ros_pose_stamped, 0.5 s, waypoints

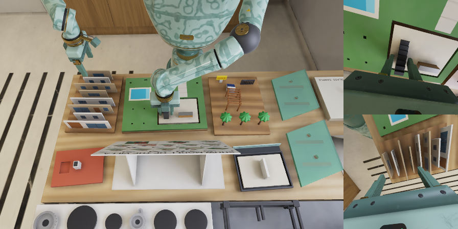R 340 -379 190, -1 1 -100, 100 9 -1, 87. L 438 -53 45, 0 0 -100, -16 99 0, 36. Base. Camera 915 48 878, -49 -8 -87, -13 99 -2
right_pose: {position: {x: 0.3397, y: -0.3791, z: 0.1896}, orientation: {x: -0.674, y: -0.739, z: -0.001, w: 0.007}}
right_gripper: {position: 0.0874}
left_pose: {position: {x: 0.4384, y: -0.0530, z: 0.0452}, orientation: {x: -0.082, y: 0.997, z: 0.000, w: 0.002}}
left_gripper: {position: 0.0358}
base: {forward: 0.0000, left: 0.0000, turn_left: 0.000}

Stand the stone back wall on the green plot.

right_pose: {position: {x: 0.3490, y: -0.3836, z: 0.1281}, orientation: {x: -0.668, y: -0.744, z: -0.002, w: 0.004}}
right_gripper: {position: 0.0149}
left_pose: {position: {x: 0.4389, y: -0.0468, z: 0.1009}, orientation: {x: -0.097, y: 0.995, z: 0.000, w: 0.002}}
base: {forward: 0.0000, left: -0.0001, turn_left: -0.001}
